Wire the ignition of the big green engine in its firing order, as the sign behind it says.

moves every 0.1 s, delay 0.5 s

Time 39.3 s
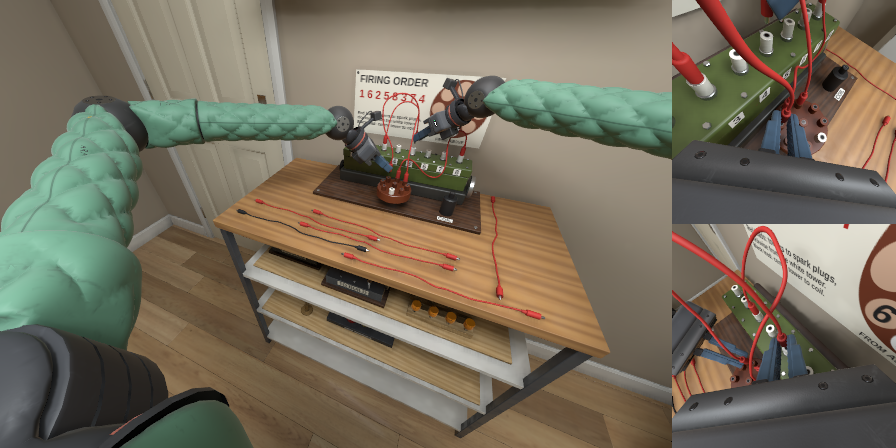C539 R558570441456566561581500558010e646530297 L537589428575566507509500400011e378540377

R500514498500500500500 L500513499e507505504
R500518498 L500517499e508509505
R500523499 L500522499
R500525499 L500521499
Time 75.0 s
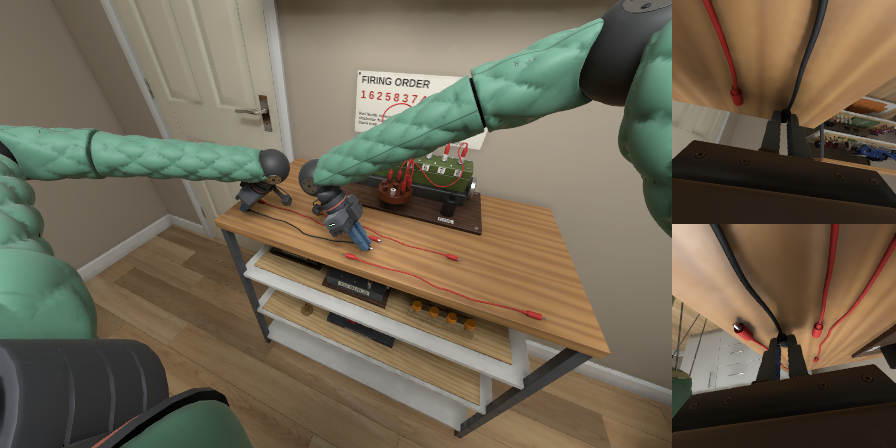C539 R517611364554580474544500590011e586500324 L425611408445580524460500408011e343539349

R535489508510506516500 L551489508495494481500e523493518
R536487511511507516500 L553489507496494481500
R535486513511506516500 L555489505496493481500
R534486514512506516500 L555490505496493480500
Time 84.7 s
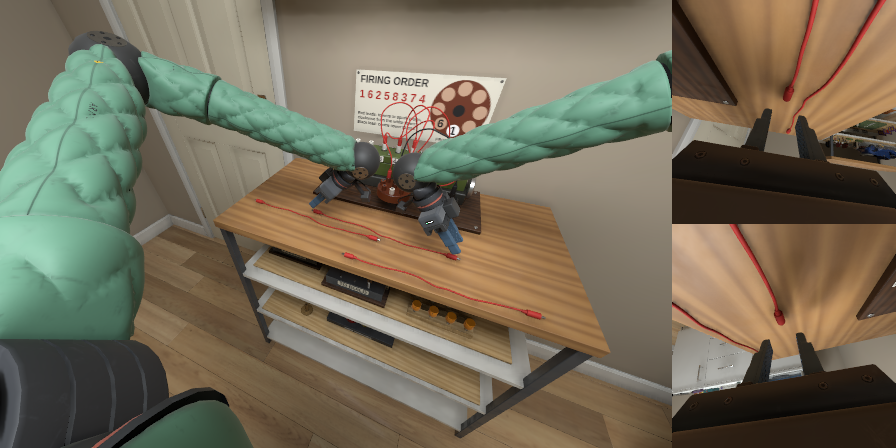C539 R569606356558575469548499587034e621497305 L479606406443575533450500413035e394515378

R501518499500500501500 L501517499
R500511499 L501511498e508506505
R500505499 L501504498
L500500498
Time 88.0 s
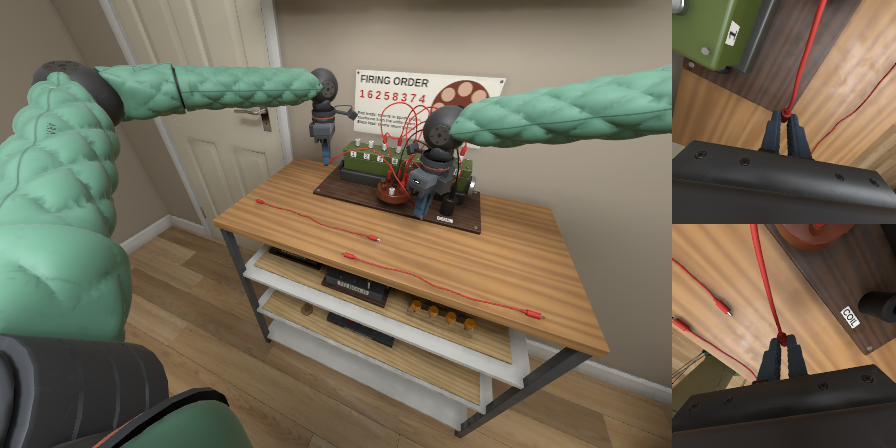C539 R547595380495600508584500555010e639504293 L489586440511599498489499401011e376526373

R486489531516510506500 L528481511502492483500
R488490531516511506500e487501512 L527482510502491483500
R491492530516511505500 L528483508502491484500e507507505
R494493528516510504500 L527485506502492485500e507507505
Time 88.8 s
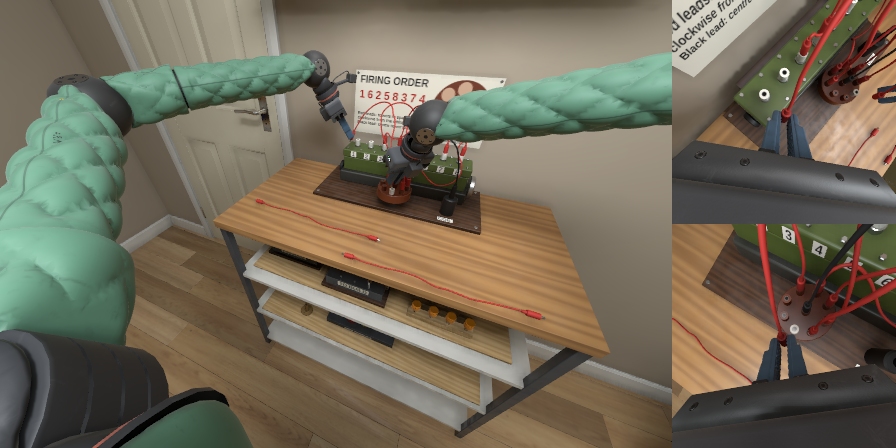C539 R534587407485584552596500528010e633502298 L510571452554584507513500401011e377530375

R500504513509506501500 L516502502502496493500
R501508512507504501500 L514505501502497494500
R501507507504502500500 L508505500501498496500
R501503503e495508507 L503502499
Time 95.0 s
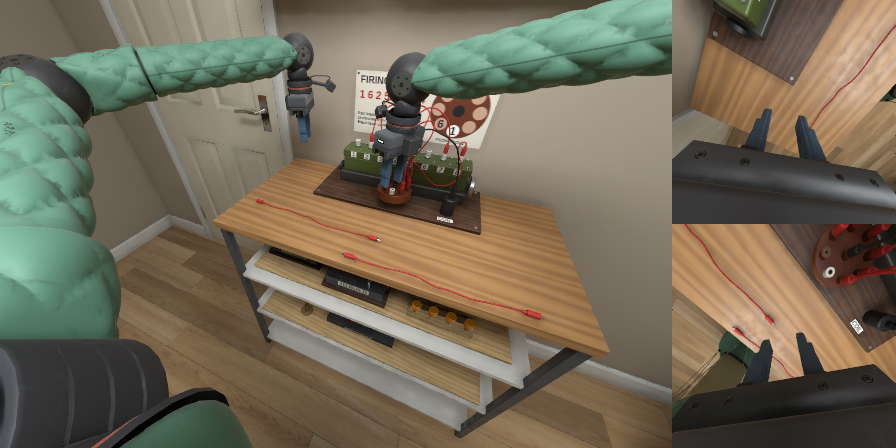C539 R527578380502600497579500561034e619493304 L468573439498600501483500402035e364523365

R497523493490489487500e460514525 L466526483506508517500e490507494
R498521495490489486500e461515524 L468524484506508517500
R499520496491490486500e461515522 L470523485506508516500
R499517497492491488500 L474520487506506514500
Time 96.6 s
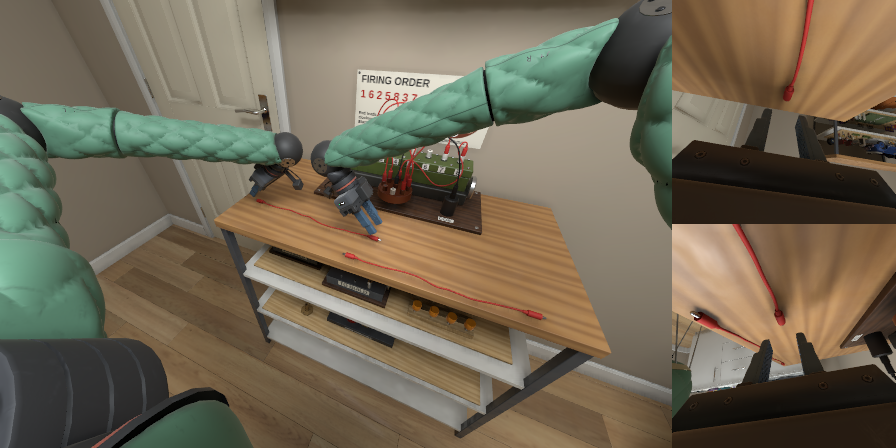C539 R521606374557576469547500588034e583504327 L430606422443576531453500412035e349534355

R501517499 L501517499501500500500
R501512498 L501511498
R501505499501499500500 L500504498
hold
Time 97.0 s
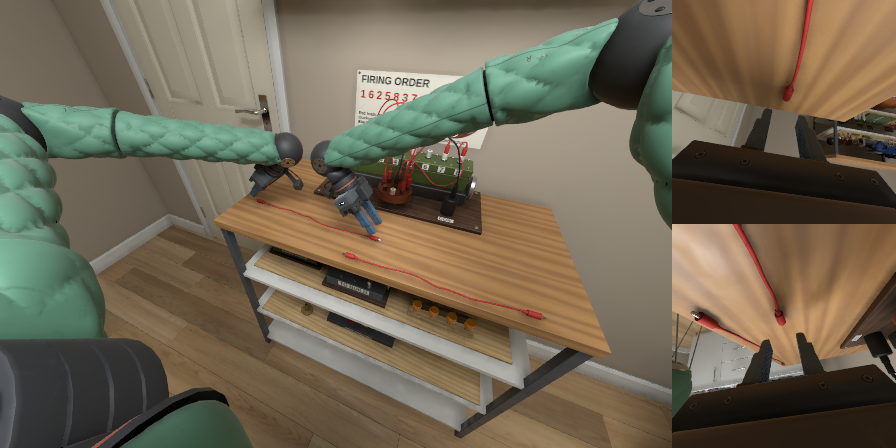C539 R521607374557576469547500588034e582506328 L430608422442576530453500412032e350535357

L500499499
hold
R500499499500500500476 L501499499500500500476
hold
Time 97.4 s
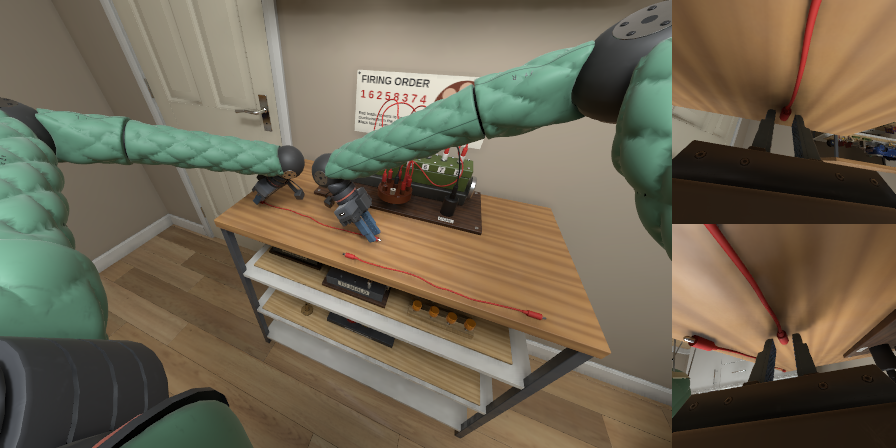C539 R522614374558576469547500588024e581509329 L430614421442575531453500412025e351536357

hold
hold
hold
hold
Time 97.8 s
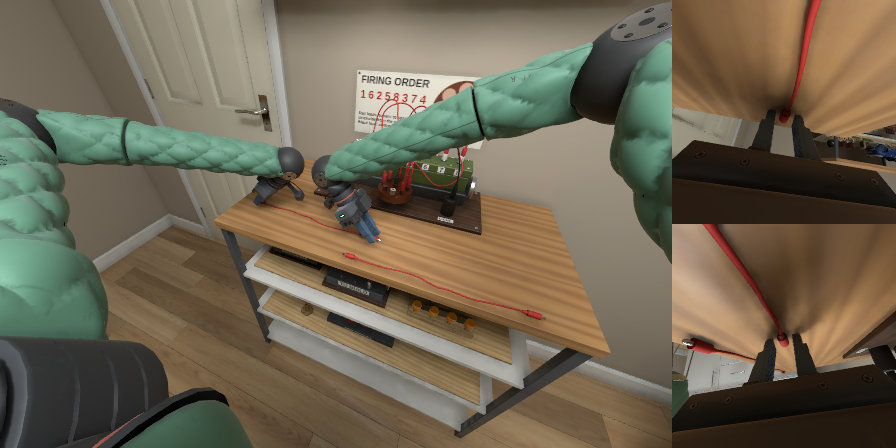C539 R522615374558576470547500588024e581509329 L430615422442575531453500412025e351536357

R504492500501501501500 L504493499499499499500
R509482503502502504500 L510484498498498496500e506493504
R518472507504503508500 L520476497496497492500
R528467508506504511500e539488483 L529473496494495487500
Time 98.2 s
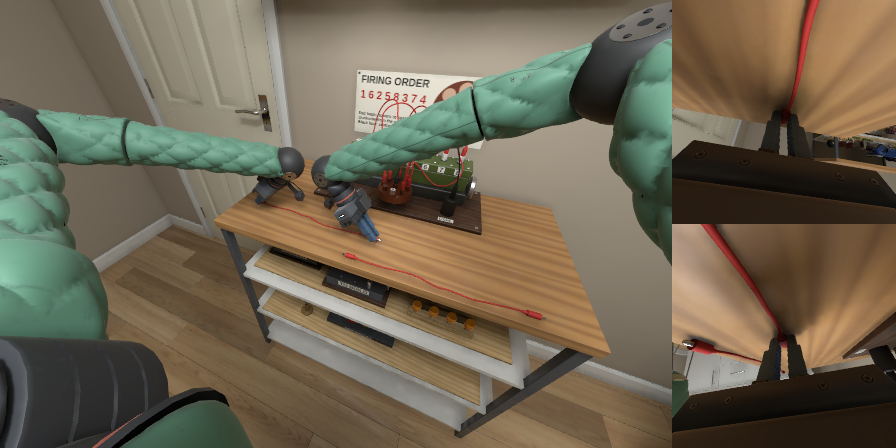C539 R521615374558576470547500588010e581509329 L430615422442575531453500412009e351536357

R536466508508506514500e549487477 L536475495493494484500
R539466507509507515500 L539476495493493482500
R540468505509507515500 L540478494493493482500
R542467504510507515500 L541478494493493482500
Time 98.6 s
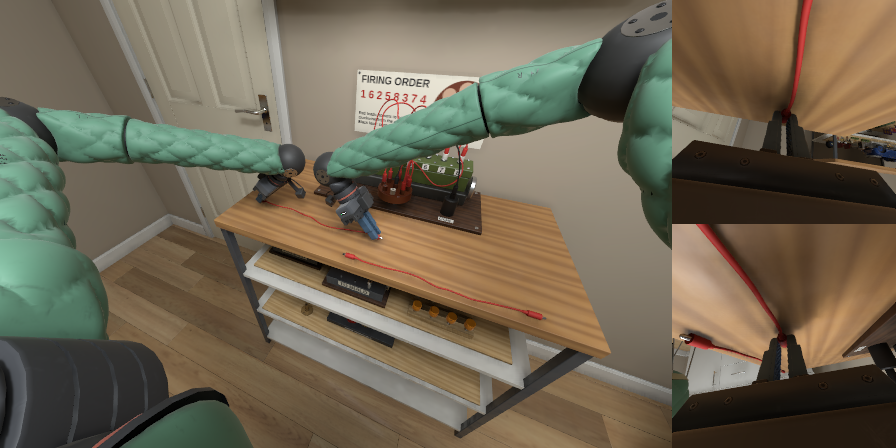C539 R524610375555578470548500588010e588506326 L433611421444578528455500411009e352534357

R543467502510507515500e556498462 L542478493494494482500e513494509
R542466501511507514500e551499461 L542478493495494483500e513494509
R543464501511507513500e549502460 L544476493495494483500e514495510
R543463503511507513500e547505460 L545476493495494483500e515497511
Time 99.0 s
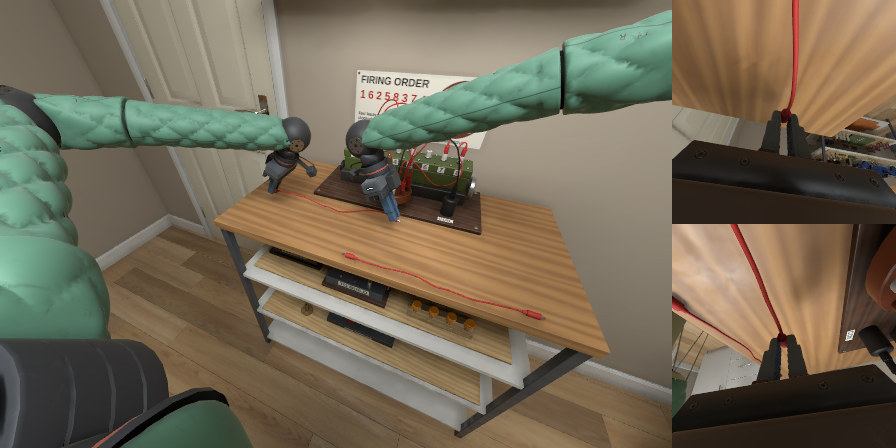C539 R538597379536590476555500583010e611500313 L447602420461591516462500407010e355531360

R542463505511506513500e541507462 L546476494496494483500e515497511
R539462508511506513500e535508465 L547476493496494483500e516497511
R537459514512507513500e530510469 L551476494497493482500e518498512
R534459520513508512500e524511476 L553475495497493482500e520498513
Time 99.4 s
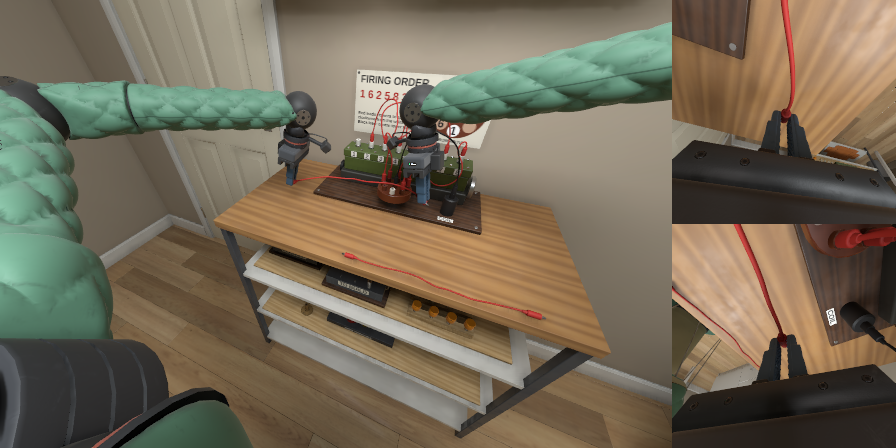C539 R554584380515598488563500577010e633497295 L464593417483598505471500404011e358528363

R528461527513508512500e517512486 L554477496497493482500e521500514
R521466535514508512500e510512496 L554480498498493481500e520502514
R511475541514507512500e504514506 L551485500499493481500e518506512
R503483545515508511500e500517513 L547491501499493481500e515509511
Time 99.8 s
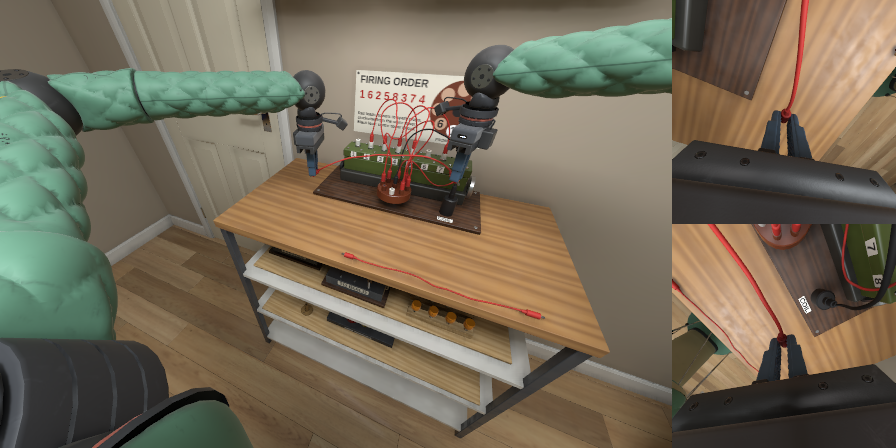C539 R571569383497600503570500571010e649499278 L483584415507600498479500402011e363526366

R495494546515508511500e497520518 L541498501499493481500e511513510
R489503547516508511500e496522521 L537504501500494481500
R485513544516508510500e495523522 L531510501500494482500
R482520542517508510500e494525524 L527515501501493483500
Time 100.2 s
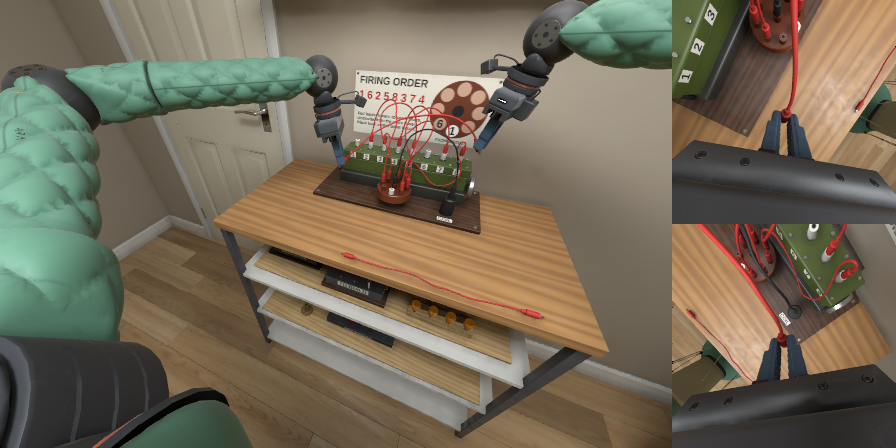C539 R581555396481596523578500563010e654502273 L504576414532595497490500401011e369527370

R480526539516508509500e492525525 L523519501501493484500
R480529534514507508500e491524525 L518521501502494486500
R482527527512505506500e490521524 L513522501501496489500
R485523520508503504500e490518521 L509519500501497492500
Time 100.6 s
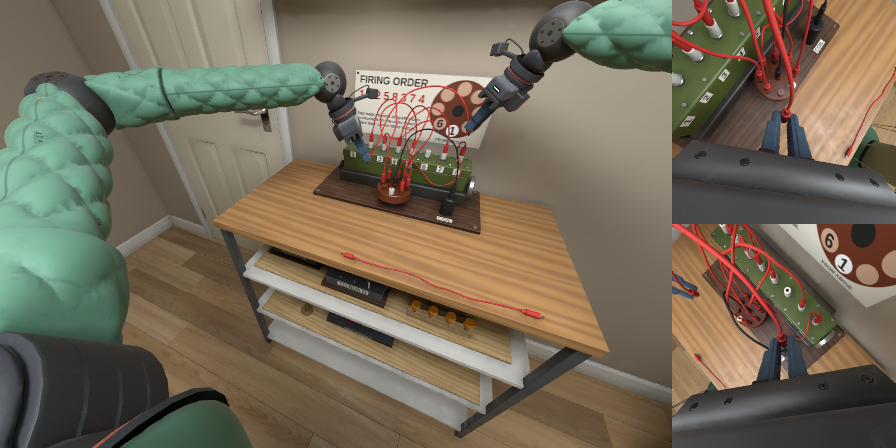C539 R579553415471585544584500554010e653508278 L521576415555583499499500400011e371531372

R490515512505502502500 L505515498
R495508505 L503507498
L501501498
R500499498
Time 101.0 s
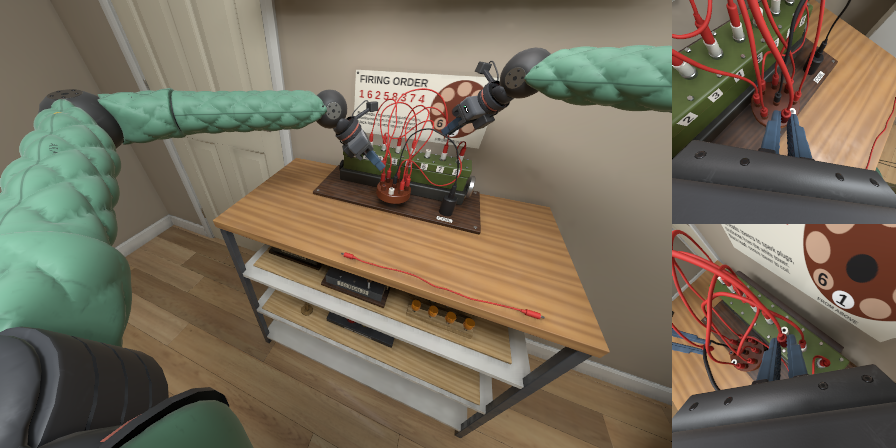C539 R572564431468570563589500545010e651515285 L530584416571570506508500400011e370538373

hold
hold
hold
R500500499 L501500499
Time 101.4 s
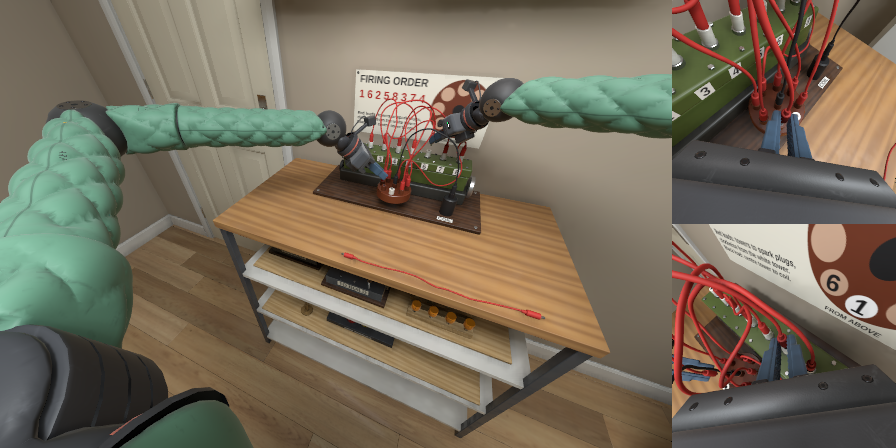C539 R569570436468565568590500543010e650517288 L532589416575566507510500400011e370541373

R500502499 L501501499501500499500
R500504498 L501505499
R500505498 L501507498
R500506498 L501509498
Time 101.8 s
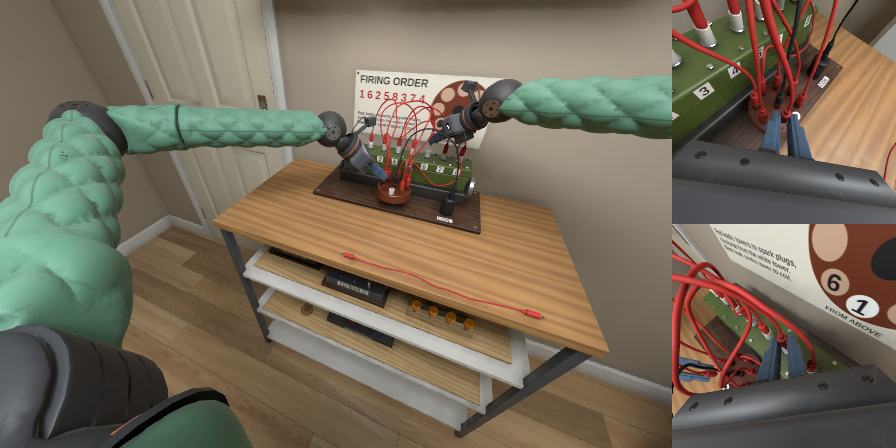C539 R569570436468566568590500543010e649517288 L531589416575566507510500400011e370541373

R500508499 L500509498
R500511498 L500511499
R501514498e497511508 L500513499
R501520498e497512508 L500517499
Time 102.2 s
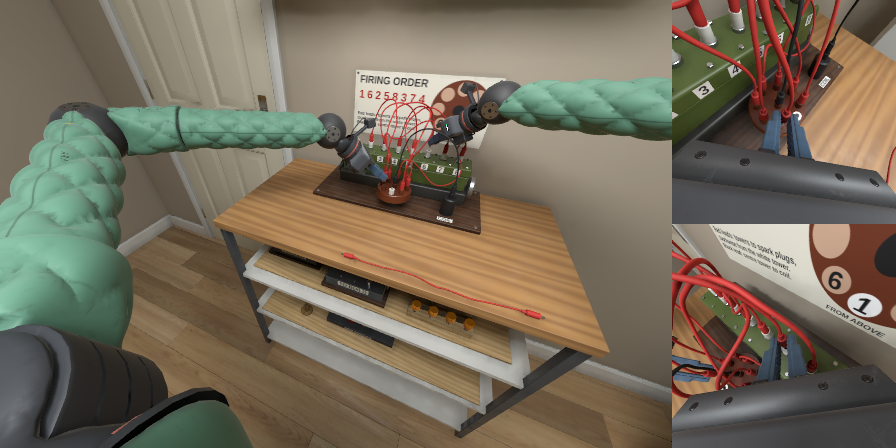C539 R569571436468566568590500543010e649518289 L532591416575565508510500400011e370542373

R501524499498500500500e496514510 L500521499
R501526499 L500521499
R501528499 L500523499
hold
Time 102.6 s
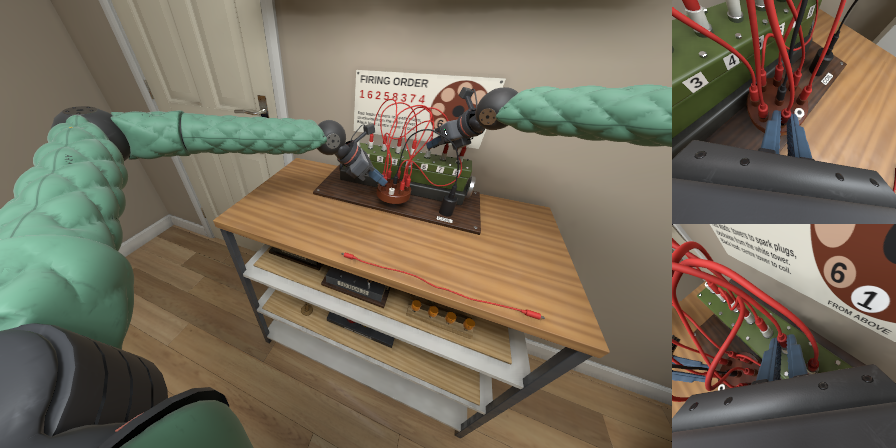C539 R569574436467564569590500543010e650520289 L532595416576565508510501400011e370544374

hold
R501518499 L501517499
R501512499 L501511499
R500505499 L501504499e508493504
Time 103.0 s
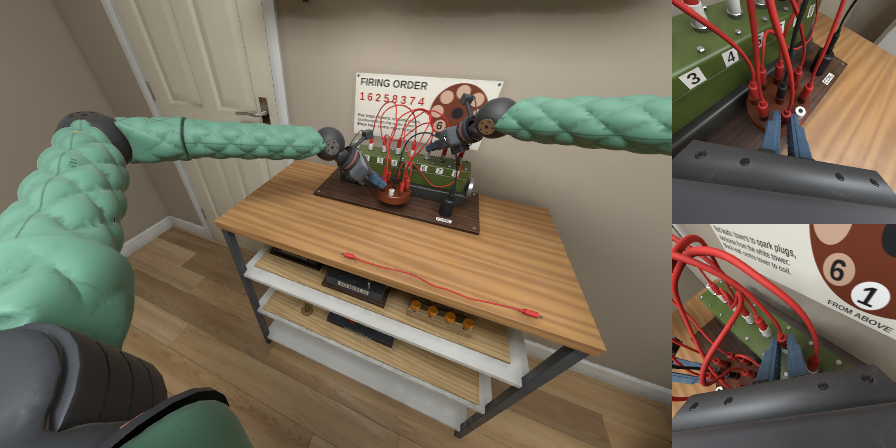C539 R570576438466560572590499543010e651522292 L532596418578562509510502401011e371547376

R500499499 L500498499e507490503
R500498498 L500497499e506494503
R501497498
hold
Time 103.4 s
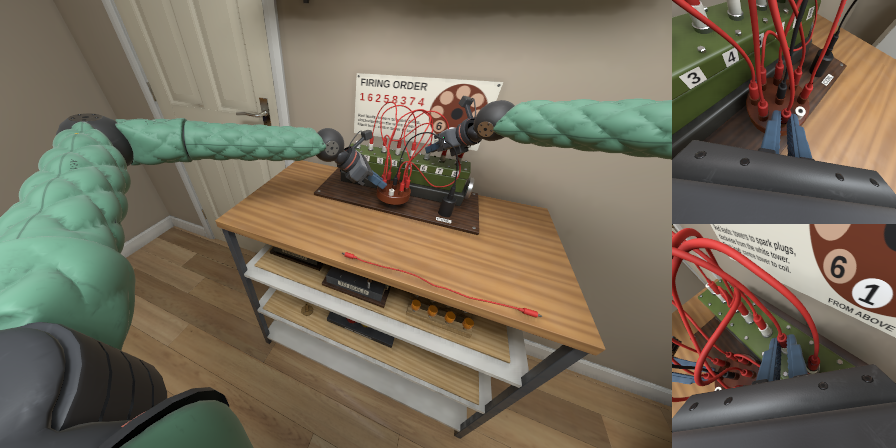C539 R570576438466561571590500543010e651522292 L532596418578562508510501400011e371547376

hold
hold
R501499498501501499511 L500498499500500500511
R501500499 L501500499
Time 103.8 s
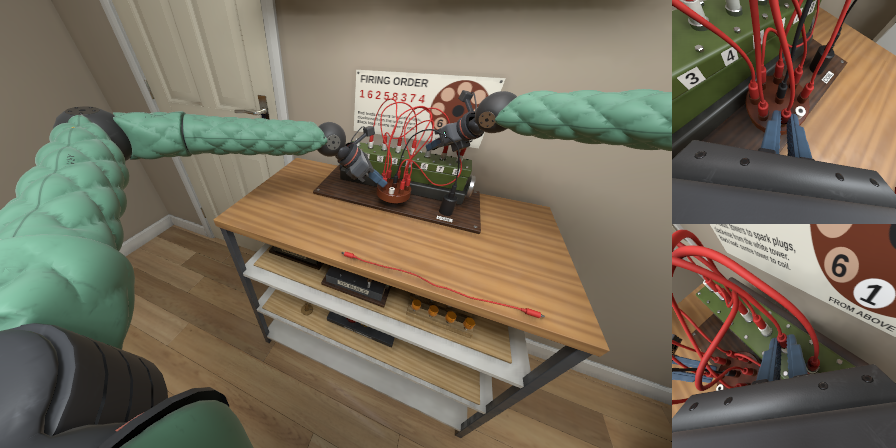C539 R569575436467565568590501543010e650520290 L532595416575565507509500400011e371544374

R501501499500500500500
R501500498 L500500499
R502495495 L496496499
R502487490499499499500 L491491498500500501500
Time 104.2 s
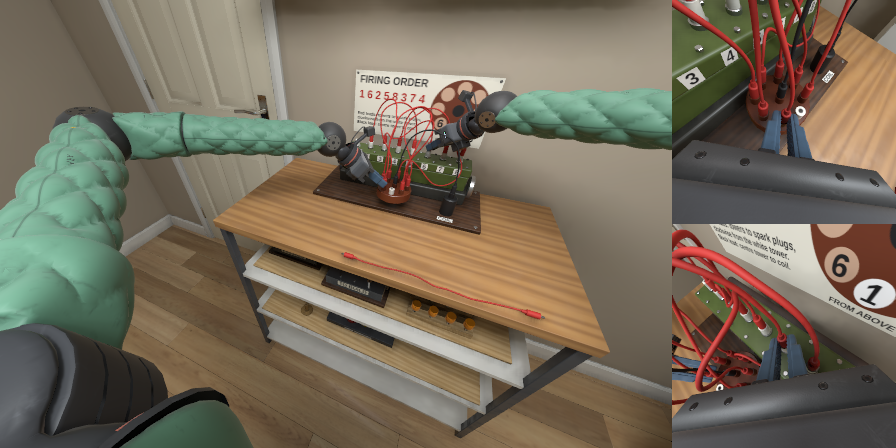C539 R569575436467565568590501543010e650520289 L532596416575565507509500400011e370544374

R502472482496498498500e500491496 L484484496500501504500
R501460475493497496500e500485493 L480480493500502507500
R503453470490495494500e498482493 L477479491500504510500
R506456468488494493500e497483495 L476479491500505512500
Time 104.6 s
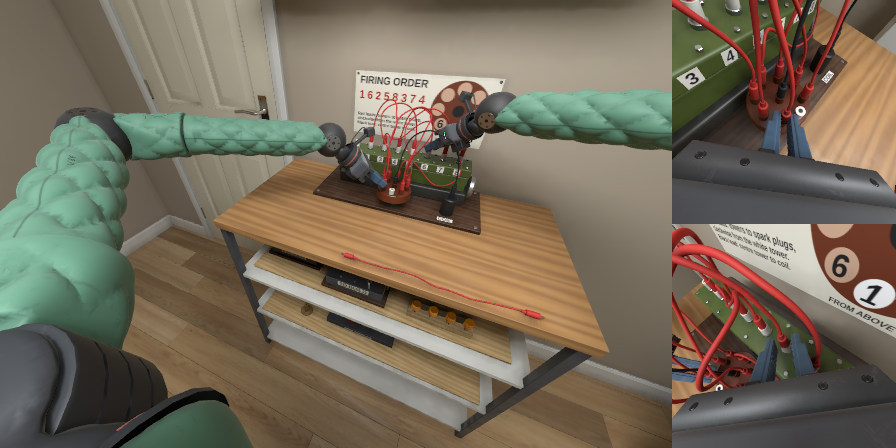C539 R569576436467565568590500543021e650520289 L532596416576565507509500400011e370544374

R511460465486493492500e497483494 L475478490499505515500
R517468462485493491500e498484493 L475477489499505517500
R522483457485493491500e502489490 L475479486500506518500
R526496454485493490503e505493488 L476481483500506518503
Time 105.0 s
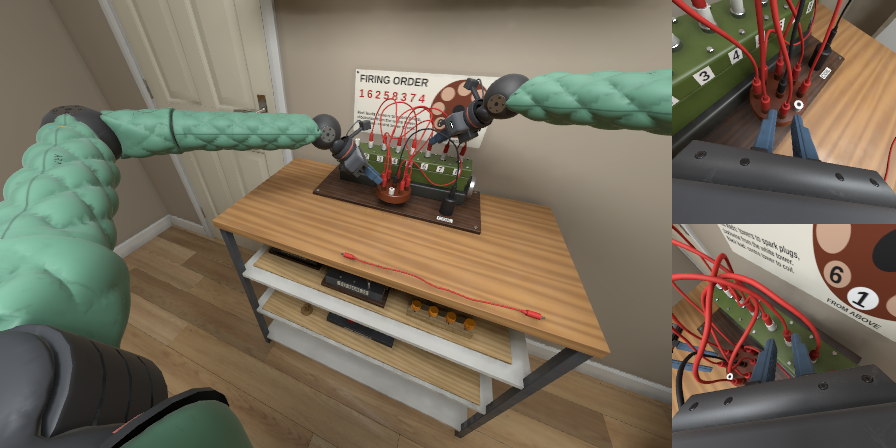C539 R569564429468571563589500546021e651512284 L525590414571570505507500400022e366541370

R526511451485493490500e507498488 L478486480500506519500
R522521450485492489506e507501490 L482490478501506519504
R518529449486492489500e507502491 L486496475501506519500
R513532449486492488503e505501493 L489502473502506519503
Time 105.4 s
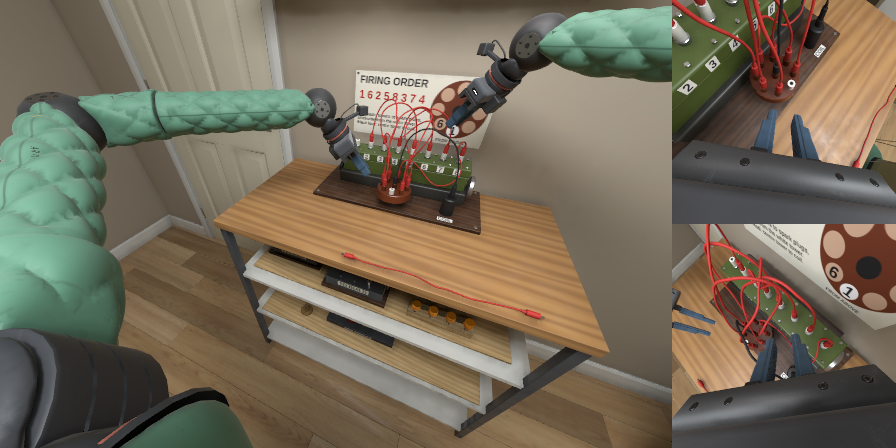C539 R574549414472585545584499554021e652504277 L514581411556583500500500400022e364533368

R509532448487492488500e503500495 L491507472502506519500
R505531449487492487504e500499499 L493510471502506518504
R503530450487492487500e499499501 L495514470502506518500
R503529451487492487500e497498503 L497516470503506518500
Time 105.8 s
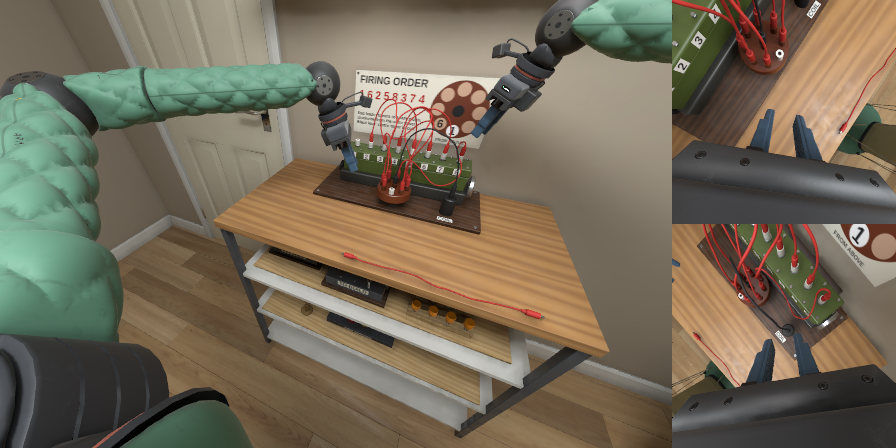C539 R583555395481595524578500563027e656502270 L506576404533594498491501400027e367526368

R505528452488492487500e497498503 L499517470504506518500
R506527451488492486500e497498504 L500519470504506518500
R508527451489492486500e497498504 L500520469504506518500
R510529450489492485500e497499504 L500520469504506518500
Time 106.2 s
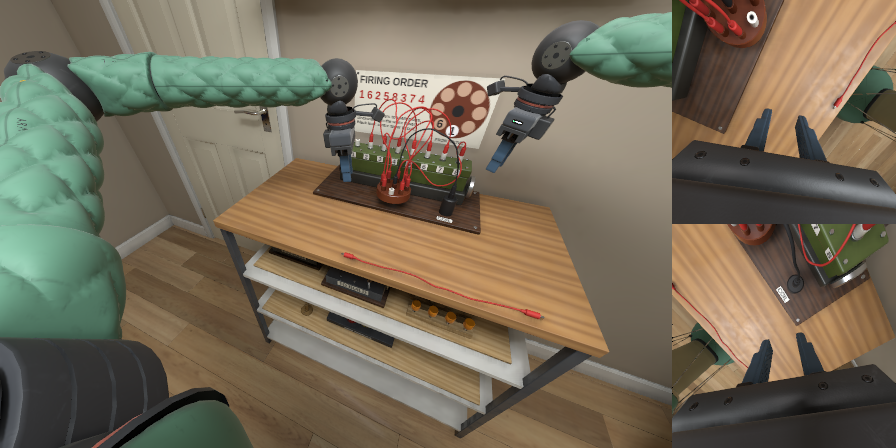C539 R586568375496600505570499571034e657500266 L502580392507600499483500401034e374519371

R512529452490492486500e497501505 L500519471505506517500
R512529452490493485500e497502507 L500519472505506517500
R512529452490492485500e496501509 L500518473506506517500
R510528453491492485500 L500517475506506517500
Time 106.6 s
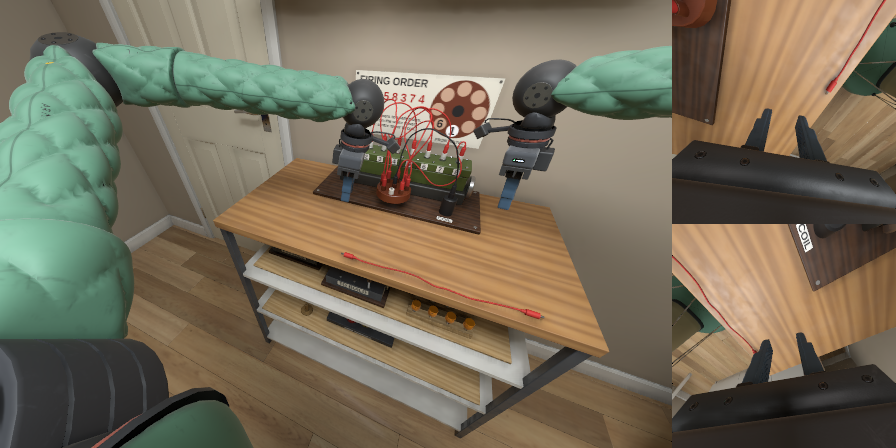C539 R588580355515598489562500579034e657498265 L501588381482598505475500403034e388514376

R507524459493493486500 L500514478506505515500e550494509
R505521465494494488500 L501513481505505513500e546497508
R502518472495495490500 L501511485504504510500e539500506
R500514480496496492500 L501511489503503507500
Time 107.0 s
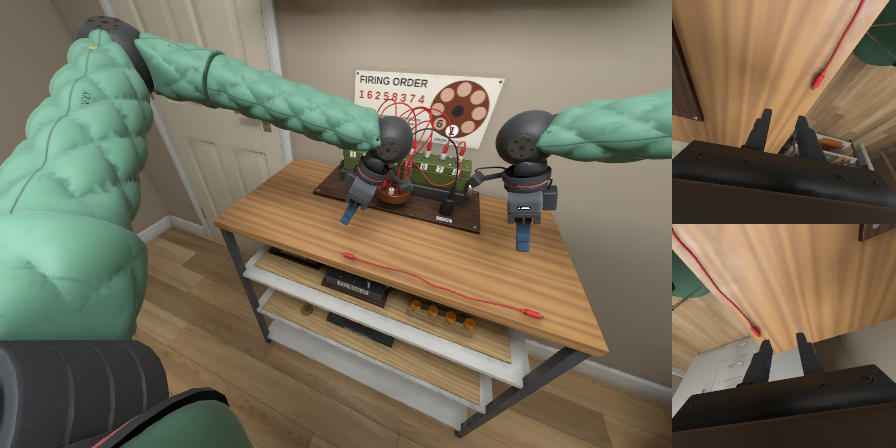C539 R592592336537590478552499585034e656497265 L500596369460590514466500406034e406509381

R498508489 L501507494502501504500
R498504495 L500503497
L500500498
hold
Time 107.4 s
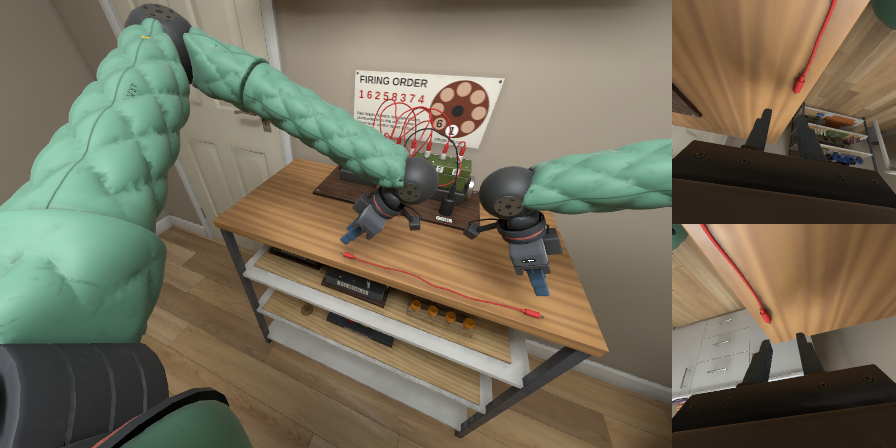C539 R595602320555579474544500590034e653497270 L500603361444579525459500409034e424507383

hold
hold
hold
hold
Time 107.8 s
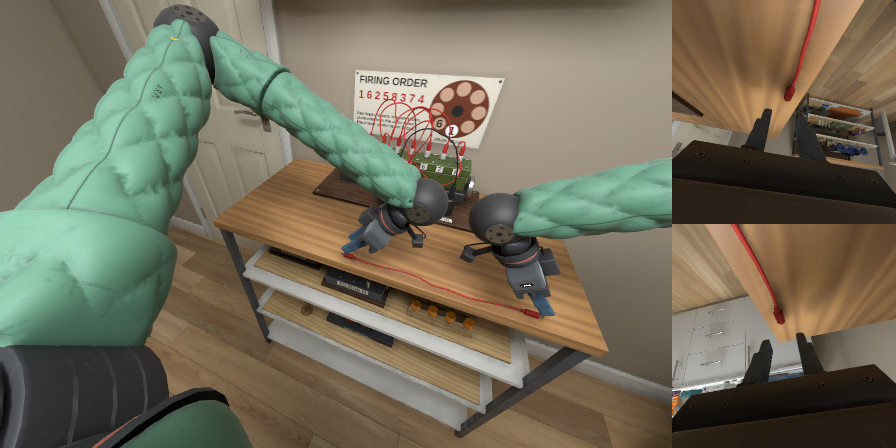C539 R595606316560576473541500591034e652498272 L501606359440575528458500409034e429507384

R498499500 L499499500
hold
hold
L499499499
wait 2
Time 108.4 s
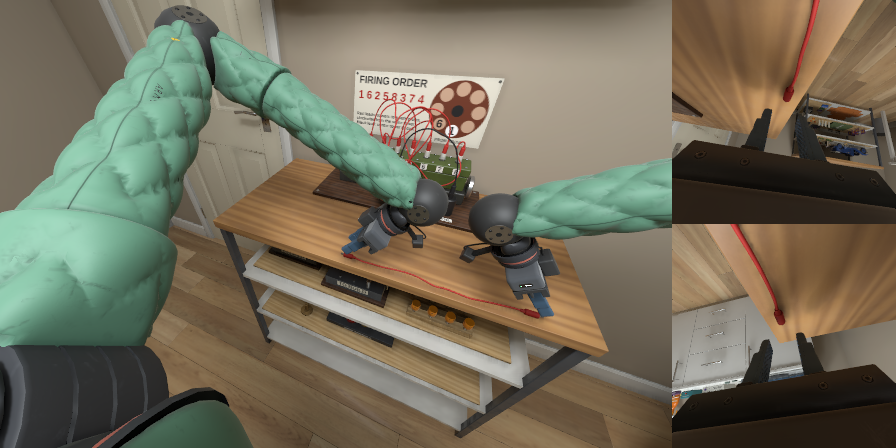C539 R594606316559576473541500591034e652498273 L501606359441576528458500409034e428507384

R499507500500500499490 L499507499500500500490
R499514500 L499515499
R499519500 L499519499
R500517500 L500517499
R500511499 L500511499
R500506498e498505506 L499506498
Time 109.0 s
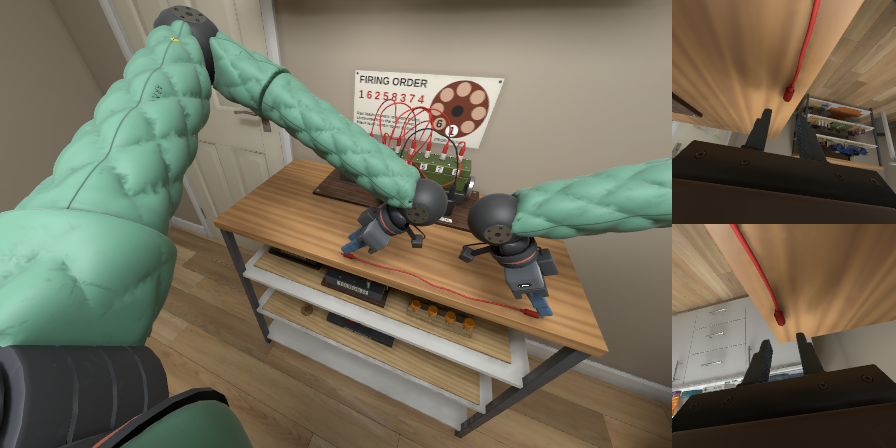C539 R594607317560576473541499591034e651498274 L501607359441576528458500409034e429508384

R499501498
hold
hold
R499499500499499500476 L500499500500500500476
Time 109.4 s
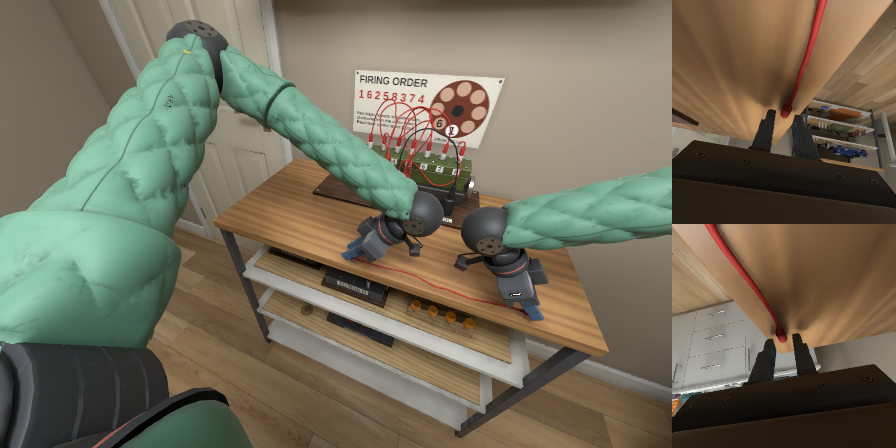C539 R594614317560575473541500591024e651503277 L501614359440575528458500409024e431512386

hold
R500499499500500500500
hold
hold
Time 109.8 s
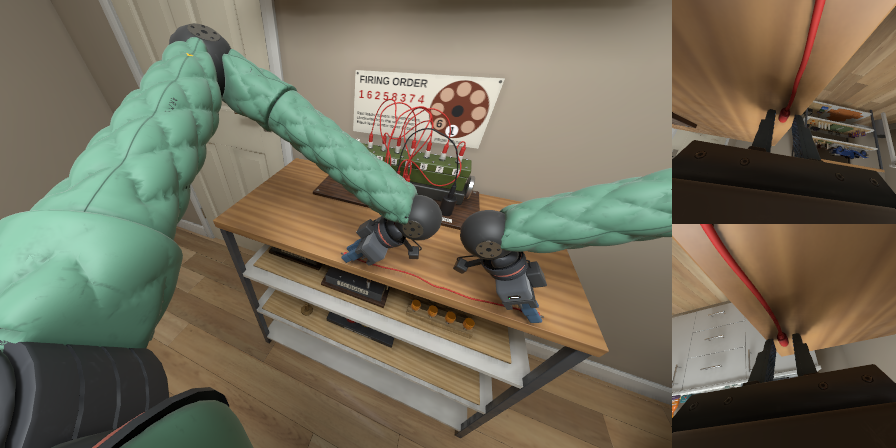C539 R594614317560575473541499591024e651502278 L500614359441576528458500409024e431513386

R499499499
R497495502501501502500 L499494503499499498500
R494487507502504504500 L498487509498498496500
R489482513504507508500 L496481517497496492500e466496495
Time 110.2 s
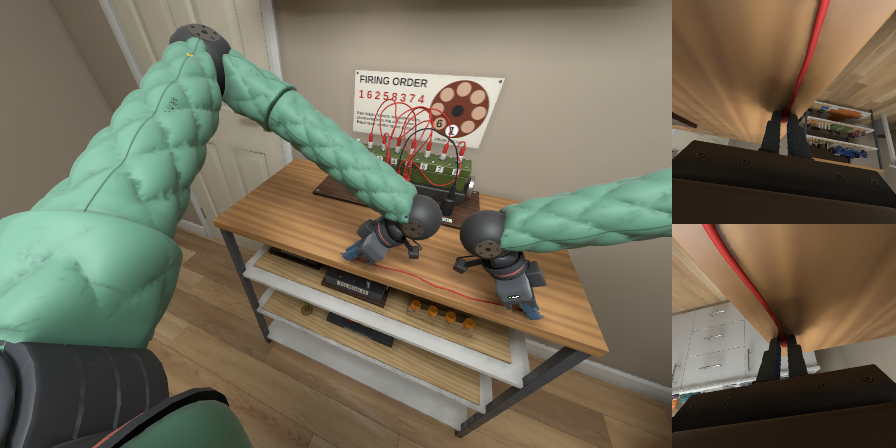C539 R594614317560575473541500591010e651502277 L501614359441575528458500409011e431513386

R485483519506509511500 L494481524496495488500e454499493
R483485523507511513500 L493483530495493486500e448504492
R482488525508512513500 L493485533495493485500
R482490526509512513500 L494486534495493485500
R481491527509512512500 L495486535496493485500
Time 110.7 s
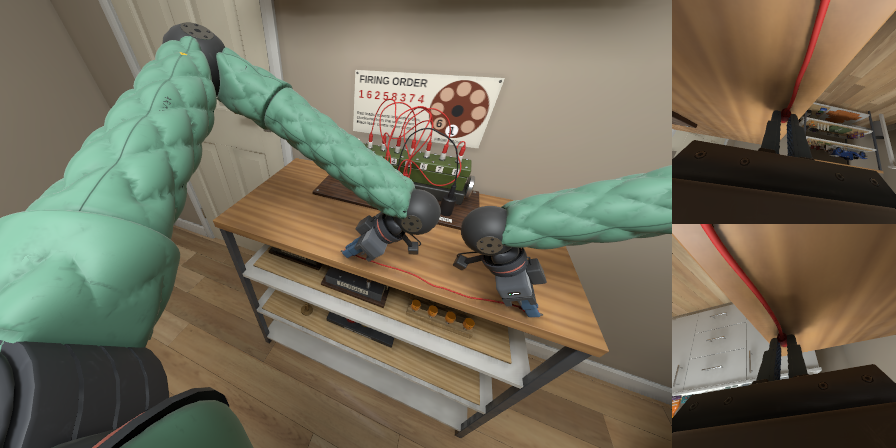C539 R593612319556578473544500590010e652502275 L500611362443578525459500409011e423511385

R480491527510512512500e504509501 L495486535496493485500
R480491527511512512500e503508501 L496485534497493485500
R479490527511512512500e503509502 L497485535497493484500
R478490528511512511500e502510505 L498484536498493484500
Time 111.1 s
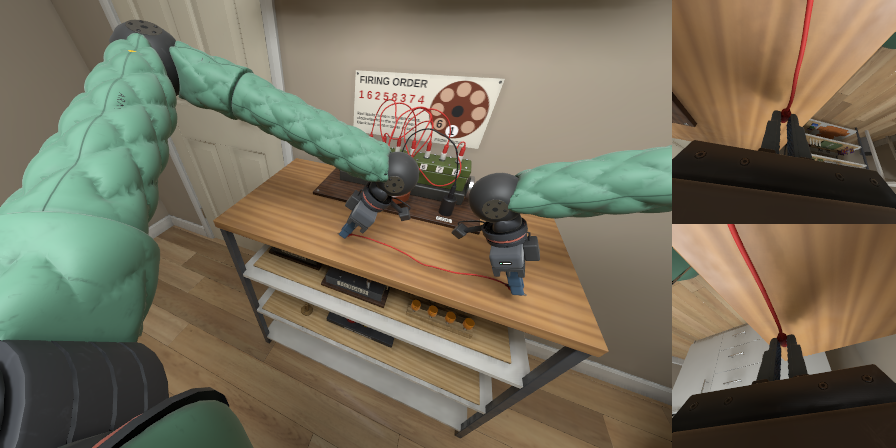C539 R586606328537589474557500582010e656504271 L498605374458590514468500405011e401514381

R476490530512512511500e499509508 L499484536498493485500
R474491530512512510500e498508509 L501484535498493485500
R473491531513512510500e496507511 L503483535498493484500
R472490531514512509500 L504482534499494485500
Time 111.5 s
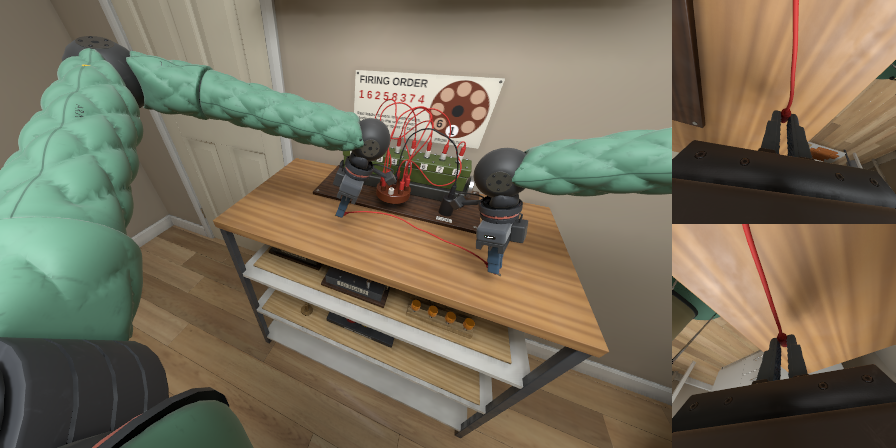C539 R578603340518597482571500571010e657506271 L496600389477597505478500402011e385519376

R471489532514512508500 L506480535500493485500
R470490532514512508500e489503518 L508481534500493485500e496508500
R470490533514512507500 L509481534500493484500e497507500
R471489534515512507500 L510479534501493484500
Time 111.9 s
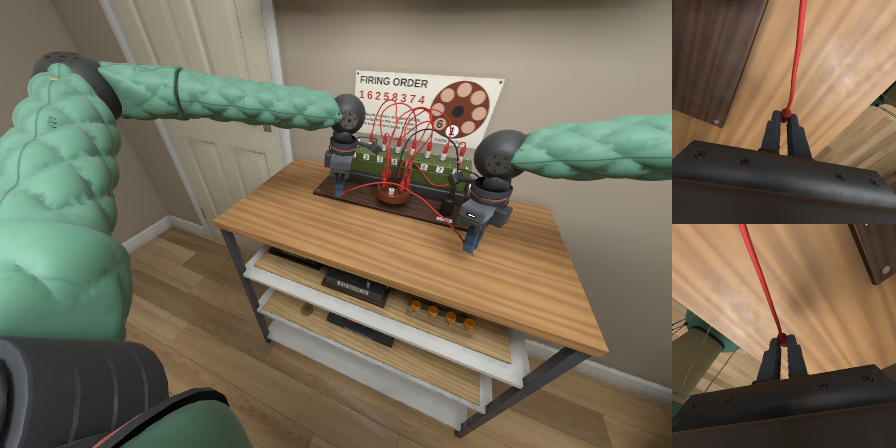C539 R568599353502600497582500558010e656508273 L496594404498600500488500401011e375524373

R472489534515512506500 L511480533501493484500
R475489534516512505500 L511480533501493485500
R477489534516512504500e481498522 L512481533502493485500e504508504
R479488534516512504500e481498522 L512480532502493485500e505507504
